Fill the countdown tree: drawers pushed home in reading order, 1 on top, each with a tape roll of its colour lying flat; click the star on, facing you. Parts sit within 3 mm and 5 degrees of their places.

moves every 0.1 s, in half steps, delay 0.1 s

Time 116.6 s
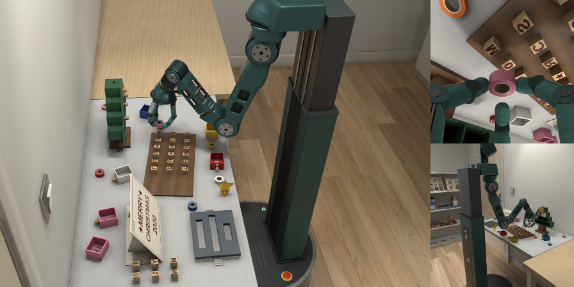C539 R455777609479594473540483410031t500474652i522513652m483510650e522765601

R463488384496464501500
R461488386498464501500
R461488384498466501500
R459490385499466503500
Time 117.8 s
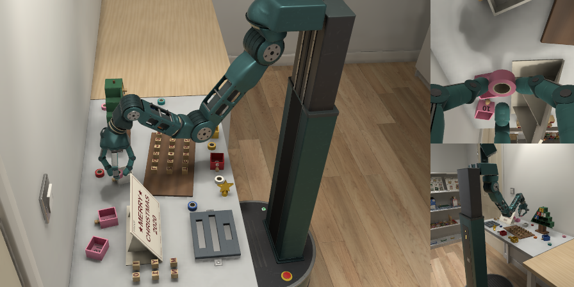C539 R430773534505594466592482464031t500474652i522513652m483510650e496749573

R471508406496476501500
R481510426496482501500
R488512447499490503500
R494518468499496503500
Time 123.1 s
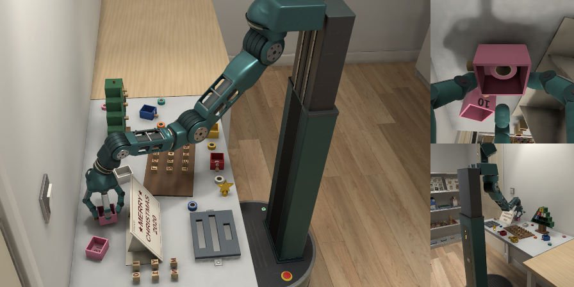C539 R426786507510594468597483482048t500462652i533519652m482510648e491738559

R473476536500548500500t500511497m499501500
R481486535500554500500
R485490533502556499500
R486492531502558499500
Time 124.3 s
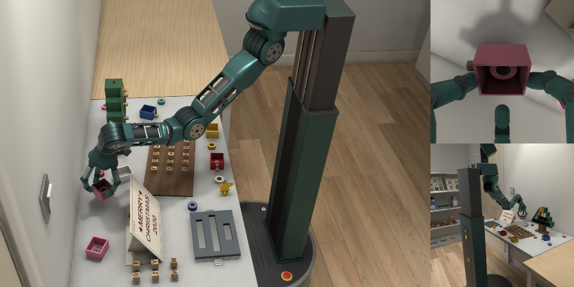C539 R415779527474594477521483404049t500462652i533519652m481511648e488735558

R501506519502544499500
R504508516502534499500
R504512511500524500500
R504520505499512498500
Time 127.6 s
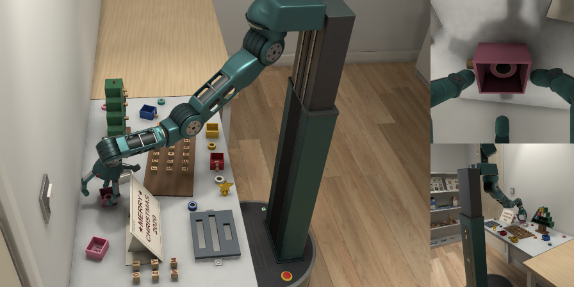C539 R416790532469595491481485403073t500455652i539523652m462522653e486731557

R504462518496478484500t500504499i495497499m505497499
R496470534492462473500t500499501i501501501m497501501
R492486546488448464500
R493506554481442467500
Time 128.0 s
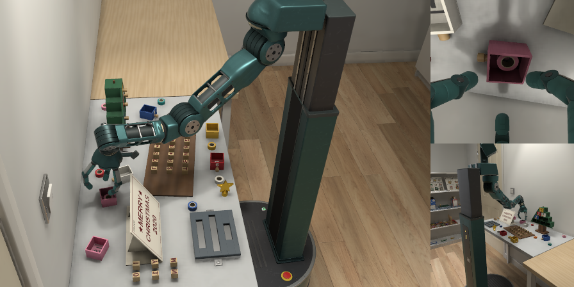C539 R418783536481597484495483402064t500459652i535520652m466520652e484732561

R496524553478444474500
R503538531482464486500
R507544506492484495500t500504500i497498500m503498500
R507542491t500506500i495497500m505497500
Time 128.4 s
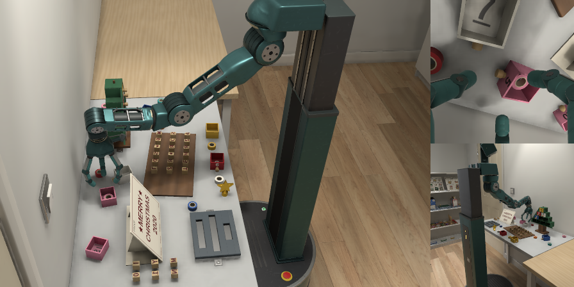C539 R417786545508595470525469408069t500457653i537521653m463521653e478731571

R504532488t500506500m507496500
R502518493t500506500i495497500
Rt500506500i498499500m505497500
Rt500504498i494496498m505497498
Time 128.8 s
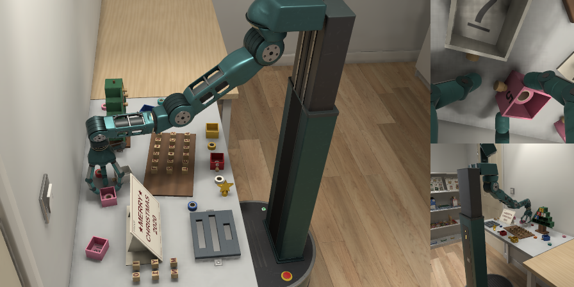C539 R418794543510594468528467410057t500464653i533519653m468518653e479731570

Rt500508497i487492496m512493496
Rt500512495i480488492m519489492
Rt500512495i478487491m521488491
Rt500507498
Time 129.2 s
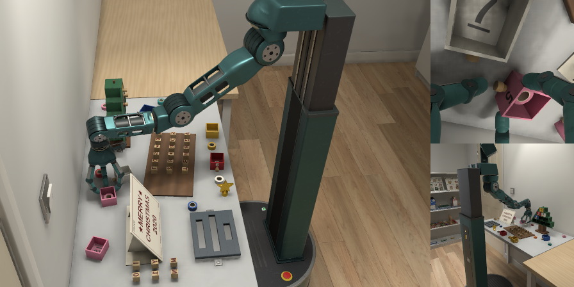C539 R419795544510594468528467410047t500474650i531518652m470517652e479731570

Rt500501500i481489492m519489493
Rt500498501i482490493m517490493
Rt500496502i484491495m515492495
Rt500495502i486492496m513492496
Ri487492496m513493496
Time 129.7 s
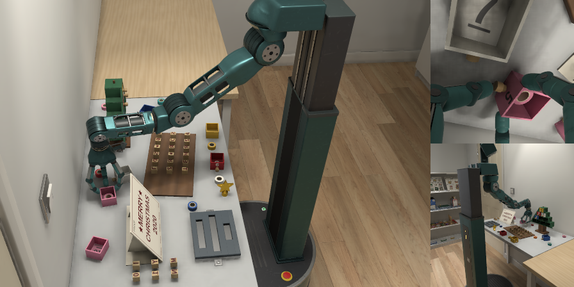C539 R419795544510594468528467410044t500479648i530517652m470517652e479731570

R500498500m512493496
R500490500
R500480500t500501499i485492495m514492495
R500476500t500502499i484491494m515491494
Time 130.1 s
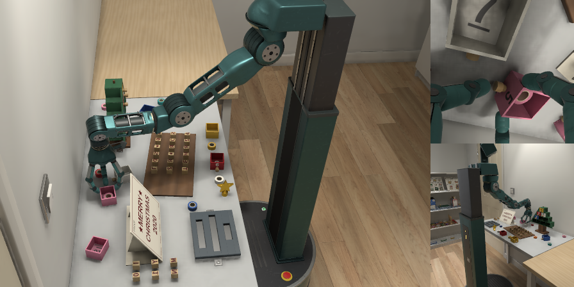C539 R418793544510594468528467410047t500475650i531518652m470517652e479731570

R500478500
Rt500502500i483490494m516490494
hold
R500500500
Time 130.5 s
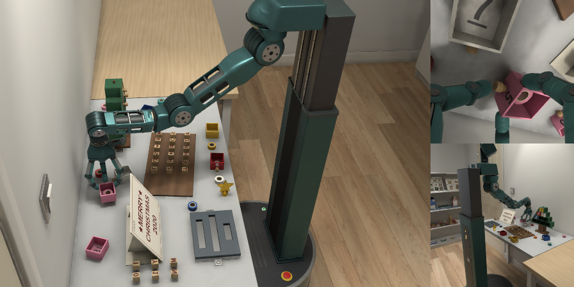C539 R418790544510594468528467410045t500478649i530518652m470517652e479731570

Rt500499500i484491494m515491495
R500498500t500497501i486492496m513493496
R500494500t500497501i487493496m512493496e501494502
R500484500e501484502
R500472500e501474502
R500462500t500500499i486492495m513492495e501466502
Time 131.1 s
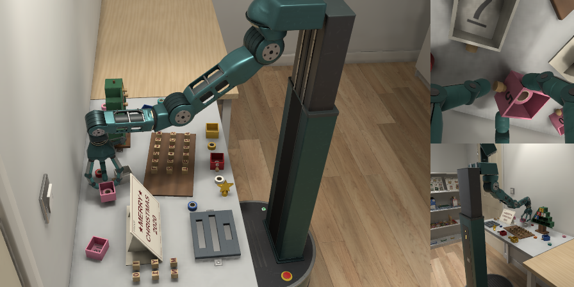C539 R418788544510594468528467410047t500475650i531518652m470517652e479730570

R500454500t500501499i485491495m514492495e500462500
R500454500m515492495e500462500
R500460500t500503499i482490493m517490493e501464502
R500464500t500504499i481489493m518490493e501464502
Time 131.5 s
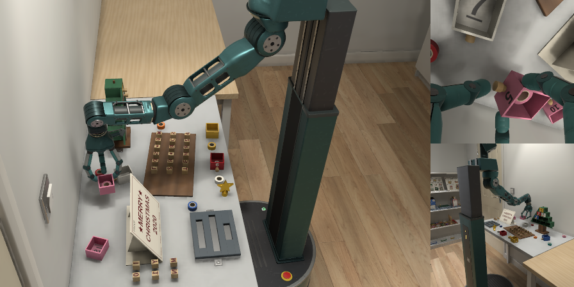C539 R418779544510594468528467410046t500476649i531518652m470517652e479722570

R500464500i481489492m518489493e501464502
R500462500t500501500i481489493e501464502
R500464500i482490493m517490493e501464502
R500464500t500498501i483490494m516491494e501464502
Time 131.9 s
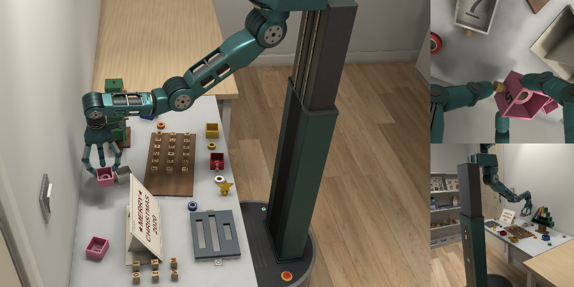C539 R418771544510594468528467410043t500479648i530517652m470517652e479714570

R500466500i484491494e501464502
R500466500t500498501i485491495m515492495e501464502
R500466500t500498500m514492495e501464502
R500464500i486492495e501464502
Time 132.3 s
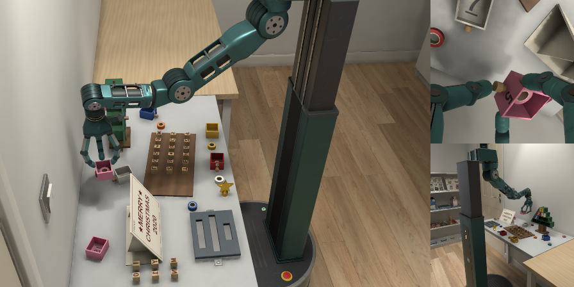C539 R418763544510594468528467410045t500478649i530518652m470517652e479706570

R500464500t500499500m513492495e501464502
R500462500m514492495e501464502
R500462500t500502500i483490494m516491494e501464502
R500466500t500503499i482490493m517490493e503464501
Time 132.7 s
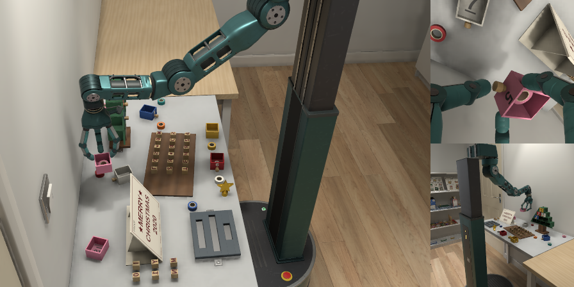C539 R418755544510594468528467410046t500476649i530518652m470517652e479698570

R500464500e503464501
R502464499t500501500m517490494e503464501
R500462500t500499500i483490494m516491494e501462502
R500462500i484491494e501462502
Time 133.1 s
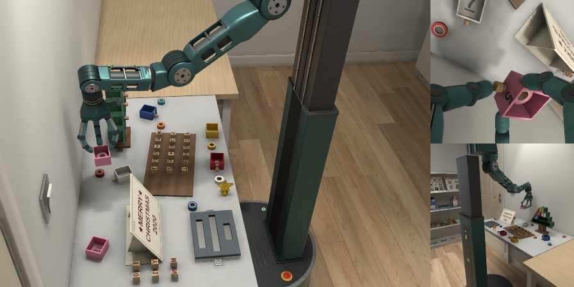C539 R418748544510594468528467410044t500479648i530518652m470517652e479691570

R500464500t500498501i485491495m514492495e501462502
R500472500e503462501
R500484500m515491495e501472502
Rm515492495e503488501
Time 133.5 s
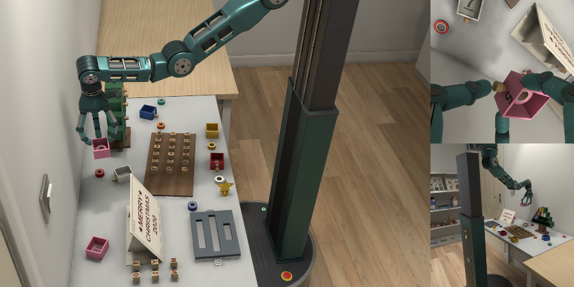C539 R418740544510594468528467410045t500477649i530518652m470517652e479682570

Rm514492495
hold
Ri485492495
hold
B498500502
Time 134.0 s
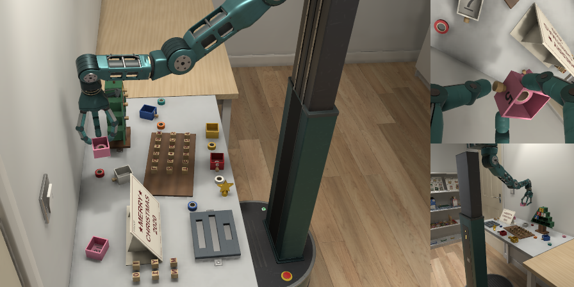C539 R418740544510594468528467410046t500477649i530518652m470517652e479681570

B489500513
Ri486492495 B476499531
R508494497500498500500 B462499545
B454498552
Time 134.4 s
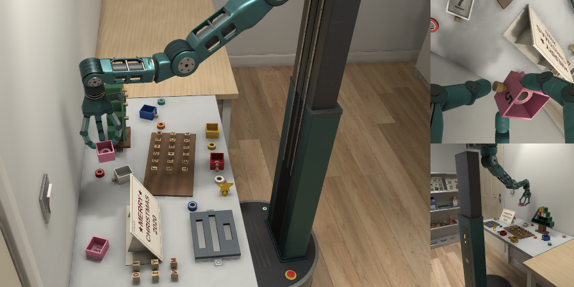C539 R425741537512594469532466411046t500477649i530518652m470517652e485681567

R515492500 B452498556
R507496503499500502500 B456498553
B466499541
B480500524
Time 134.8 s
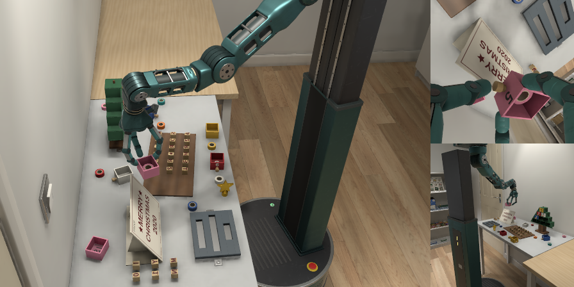C539 R459739520516594471547467418046t500477649i530518652m470517652e511681559

B494500508
R488506499 B502500503
B504500507
B505500511
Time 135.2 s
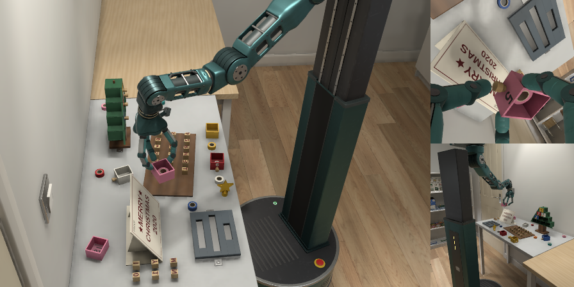C539 R465739518517594471550467420046t500477649i530518652m470517652e517681559

B506500513
B507500514
B508500516
B509500517
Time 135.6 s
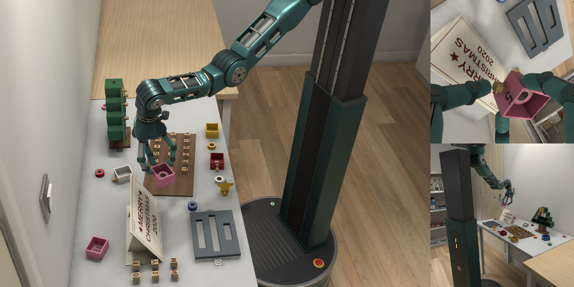C539 R466739514518594472552467422046t500477649i530518652m470517652e517681556

B510501517
B510501517
B510501517
B510501517
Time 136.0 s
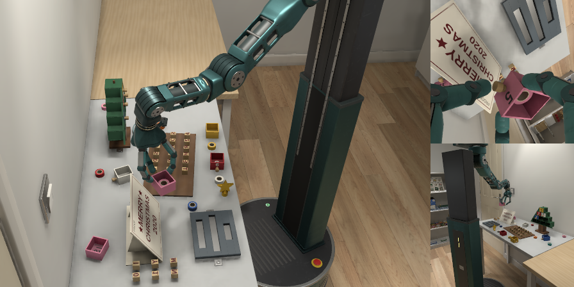C539 R467740505520594473557466425046t500477649i530518652m470517652e516681550

B510501516
B509500515
B509500513
B508500512
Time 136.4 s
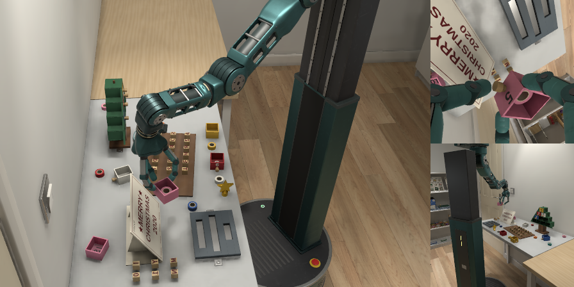C539 R469739497521594474560467428046t500477649i530518652m470517652e515681544

B506500511
B504500508
B503500505
hold
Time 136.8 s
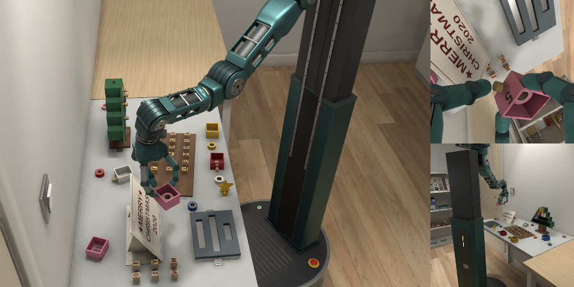C539 R470740491522594475563467429046t500477649i530518652m470517652e515681541

B503500505
B510501516
B520501533
R499504494 B529502548
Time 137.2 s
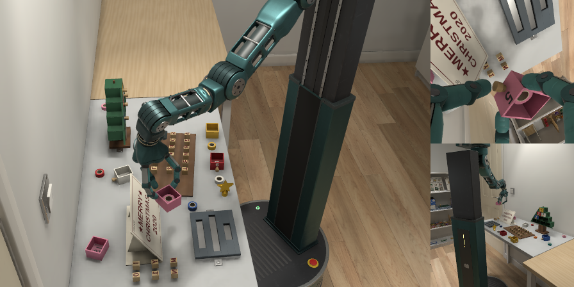C539 R471739488522594475564466431046t500477649i530518652m470517652e515681538

B536502560
B540503565
R501502496 B541503566
B538502562
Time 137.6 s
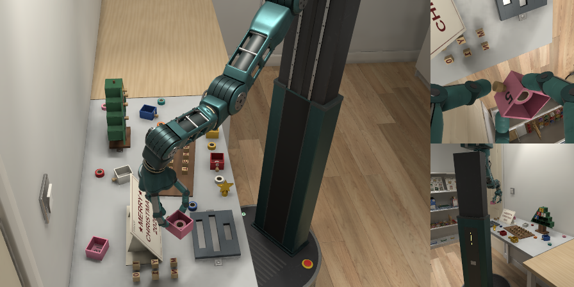C539 R481740462527594479575466443046t500477649i530518652m470517652e515681518

B532502552
B523501539
R500496504 B514501522
hold
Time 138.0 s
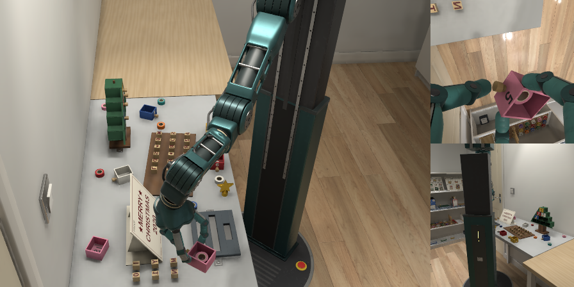C539 R494740438529594484583467455046t500477649i530518652m470517652e519681500

R497496507
hold
hold
hold
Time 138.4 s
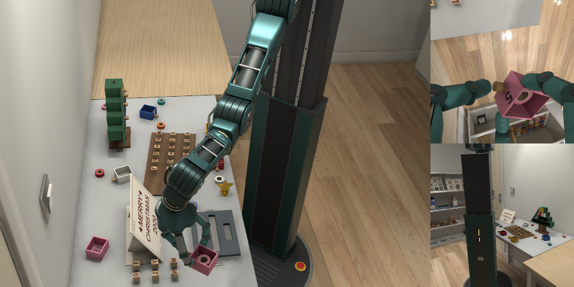C539 R494739437530594484584467456046t500477649i530518652m470517652e519681499

hold
hold
hold
hold
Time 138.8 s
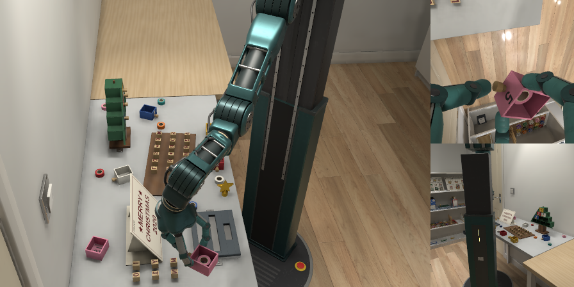C539 R494740437530594484584467456046t500477649i530518652m470517652e519681499

R494504517500504500500
R488512532500508500500
R480520548500512500500
R475524565503516499500
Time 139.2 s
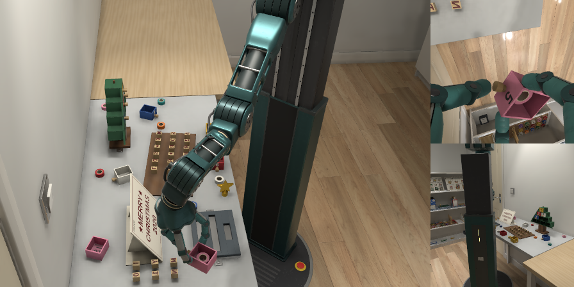C539 R493741440529594483582467454046t500477649i530518652m470517652e519685501

R470532587501520498500
R466536601500524500500
R466536610500526500500
R466534610500528500500
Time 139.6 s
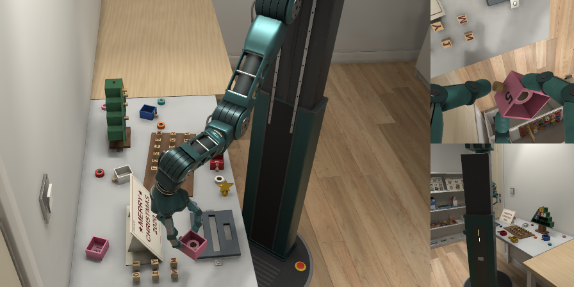C539 R488746455527594480576466444046t500477649i530518652m470517652e518697515

R467534612500530500500
R469534613500530500500
R471532614500530500500
R471530614500532500500
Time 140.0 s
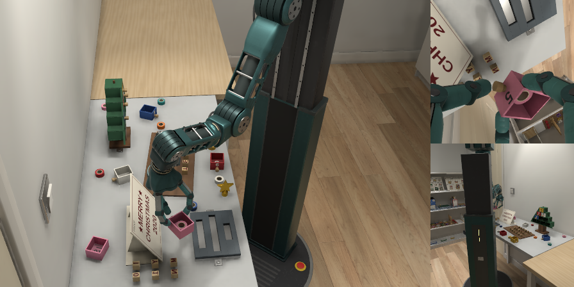C539 R479755482521594474560466428046t500477649i530518652m470517652e520708533

R471526614502534501500
R472524615502534501500
R474522616502538501500
R476520616502540501500
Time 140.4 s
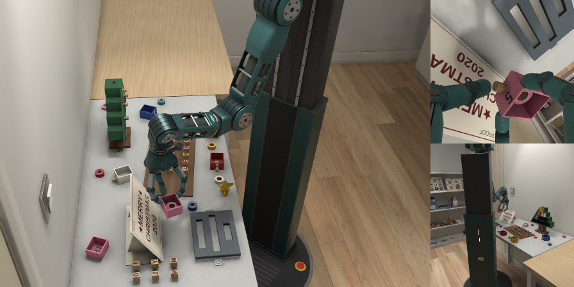C539 R473760506514594469541466415046t500477649i530518652m470517652e524714547

R478518617501542498500
R478516617501544498500
R478514617502546501500
R475514618502546501500
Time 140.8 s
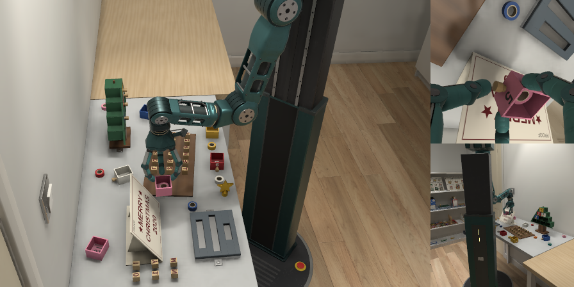C539 R468764528506594466516465407046t500477649i530518652m470517652e528716557

R478514617503548499500
R477514619503552499500
R478512617503552499500
R475512618503554499500
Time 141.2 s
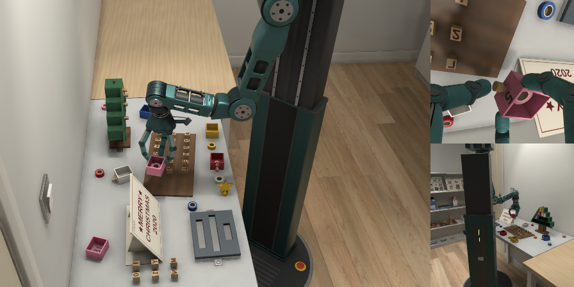C539 R463767557492594467478466409046t500477649i530518652m470517652e528716563

R478510617503556499500
R480506618505556498500
R482504619505558498500
R482502617505558498500
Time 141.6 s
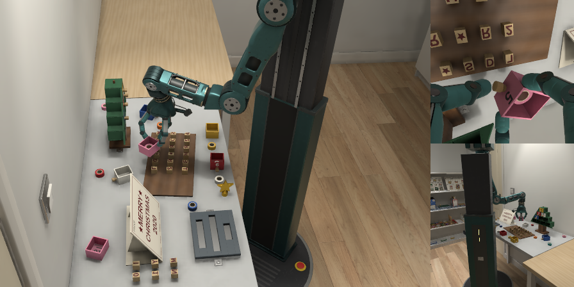C539 R458769583481594473442467425046t500477649i530518652m470517652e522715569

R486496614504558500500
R484488609504558502500
R479482591501554507500
R473476574497548512500
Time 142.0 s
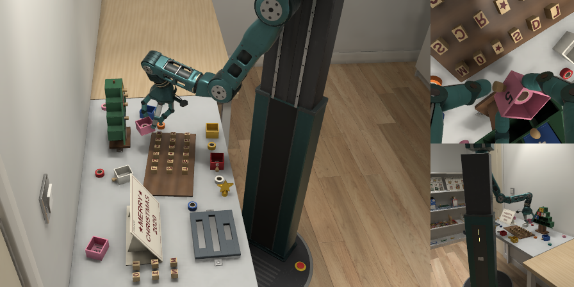C539 R454769608472595486416469456046t500477649i530518652m470517652e514710579

R474476548494534513500
R475478526495524511500
R473486506498512505500
R473492497
